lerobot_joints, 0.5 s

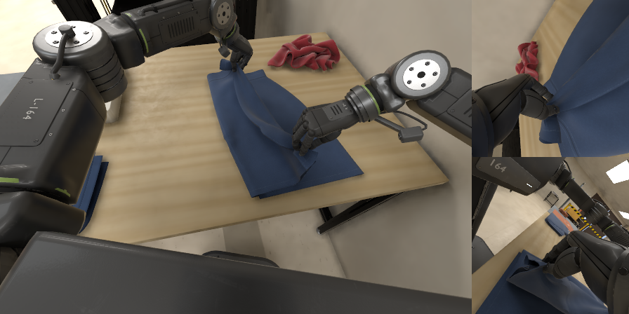R joints 72 58 -68 120 126 -66 -55, 367 -95 122, -9 25 -96, -31 91 27, 0, tips 9 30 105, 18 39 104, 3 42 107, -11 38 102, -23 40 92. L joints 93 19 -96 55 96 -55 -28, 689 85 78, 14 24 -96, -51 85 13, 0, tips 13 -32 105, 18 -45 106, 1 -43 105, -11 -38 102, -24 -73 92. Torso joints 607. Base. Head 8 58. Camera 122 9 462, 52 7 -85, 14 -99 0
{"right_j1.pos": 71.9, "right_j2.pos": 57.9, "right_j3.pos": -68.2, "right_j4.pos": 119.6, "right_j5.pos": 125.8, "right_j6.pos": -66.3, "right_j7.pos": -54.7, "right_grip.pos": 0, "right_thumb_x.pos": 9.4, "right_thumb_y.pos": 29.8, "right_thumb_z.pos": 104.5, "right_index_x.pos": 18.1, "right_index_y.pos": 39.0, "right_index_z.pos": 104.4, "right_middle_x.pos": 2.9, "right_middle_y.pos": 41.8, "right_middle_z.pos": 106.9, "right_ring_x.pos": -10.8, "right_ring_y.pos": 38.4, "right_ring_z.pos": 102.2, "right_little_x.pos": -22.8, "right_little_y.pos": 40.1, "right_little_z.pos": 92.1, "left_j1.pos": 92.7, "left_j2.pos": 18.7, "left_j3.pos": -96.3, "left_j4.pos": 55.4, "left_j5.pos": 95.5, "left_j6.pos": -54.9, "left_j7.pos": -28.2, "left_grip.pos": 0, "left_thumb_x.pos": 13.4, "left_thumb_y.pos": -31.9, "left_thumb_z.pos": 104.9, "left_index_x.pos": 17.6, "left_index_y.pos": -44.6, "left_index_z.pos": 105.9, "left_middle_x.pos": 1.2, "left_middle_y.pos": -42.9, "left_middle_z.pos": 104.7, "left_ring_x.pos": -10.9, "left_ring_y.pos": -38.0, "left_ring_z.pos": 101.9, "left_little_x.pos": -23.6, "left_little_y.pos": -73.3, "left_little_z.pos": 92.3, "t1.pos": 606.9, "forward.pos": 0.0, "left.pos": 0.0, "turn_left.pos": 0.0, "pan.pos": 8.1, "tilt.pos": 58.0}

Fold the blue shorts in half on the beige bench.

{"right_j1.pos": 60.6, "right_j2.pos": 63.9, "right_j3.pos": -66.9, "right_j4.pos": 108.6, "right_j5.pos": 132.2, "right_j6.pos": -70.8, "right_j7.pos": -76.5, "right_grip.pos": 0, "right_thumb_x.pos": 17.5, "right_thumb_y.pos": 66.8, "right_thumb_z.pos": 83.7, "right_index_x.pos": 14.4, "right_index_y.pos": 19.9, "right_index_z.pos": 93.4, "right_middle_x.pos": 4.7, "right_middle_y.pos": 28.6, "right_middle_z.pos": 99.1, "right_ring_x.pos": -10.6, "right_ring_y.pos": 38.2, "right_ring_z.pos": 101.9, "right_little_x.pos": -22.7, "right_little_y.pos": 40.9, "right_little_z.pos": 92.0, "left_j1.pos": 89.4, "left_j2.pos": 12.6, "left_j3.pos": -96.3, "left_j4.pos": 47.6, "left_j5.pos": 95.2, "left_j6.pos": -52.6, "left_j7.pos": -30.2, "left_grip.pos": 0, "left_thumb_x.pos": 17.6, "left_thumb_y.pos": -68.2, "left_thumb_z.pos": 83.4, "left_index_x.pos": 15.8, "left_index_y.pos": -23.0, "left_index_z.pos": 94.8, "left_middle_x.pos": 3.9, "left_middle_y.pos": -33.5, "left_middle_z.pos": 99.5, "left_ring_x.pos": -10.8, "left_ring_y.pos": -37.6, "left_ring_z.pos": 101.7, "left_little_x.pos": -23.1, "left_little_y.pos": -73.7, "left_little_z.pos": 92.0, "t1.pos": 606.8, "forward.pos": -0.1, "left.pos": -0.2, "turn_left.pos": 0.0, "pan.pos": 8.2, "tilt.pos": 58.0}
